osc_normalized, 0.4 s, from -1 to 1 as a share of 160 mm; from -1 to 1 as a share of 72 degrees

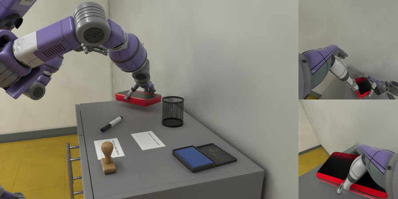R 596 -190 952, -8 57 -82, 99 15 1, 96, tips 16 -20 119, 20 113 120, 4 112 121, -13 116 115. L 574 107 1134, 6 -94 -34, -100 -4 -4, 96, tips 15 12 123, 21 -106 124, 4 -106 125, -13 -107 122. Camera -100 -1081 1262, 63 73 -28, 76 -66 0

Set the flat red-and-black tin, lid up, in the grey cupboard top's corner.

[0.250, -0.017, 0.006, -0.004, -0.003, -0.222, -1.00, 0.000, 0.000, 0.000, 0.000, 0.000, 0.000, 0.000, 0.000, 0.000, 0.003, -0.009, 0.001, 0.000, 0.000, 0.000, 0.000, 0.000, 0.000, -1.00, 0.000, 0.000, 0.000, 0.000, 0.000, 0.000, 0.000, 0.000, 0.000, 0.000, 0.000, 0.000]
